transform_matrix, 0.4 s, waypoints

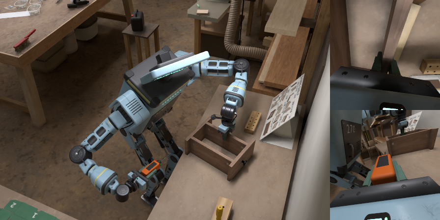R 280 -326 892, 0 100 -8, 100 0 1, 42. L 457 131 874, 1 0 -100, 0 100 0, 18. Base. Camera 1096 -1038 2312, -51 53 -68, 75 66 -5
right matrix: -0.007 1.000 0.005 0.280 0.077 -0.004 0.997 -0.326 0.997 0.007 -0.077 0.892; gripper: 0.042
left matrix: -1.000 0.003 0.005 0.457 0.003 1.000 0.001 0.131 -0.005 0.001 -1.000 0.874; gripper: 0.018
base: 0.000 0.000 0.000

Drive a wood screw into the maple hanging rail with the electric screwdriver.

right matrix: -0.007 1.000 0.005 0.280 0.072 -0.004 0.997 -0.326 0.997 0.008 -0.072 0.893; gripper: 0.032
left matrix: -0.991 -0.135 0.007 0.442 -0.135 0.991 0.002 0.131 -0.007 0.001 -1.000 0.874; gripper: 0.000
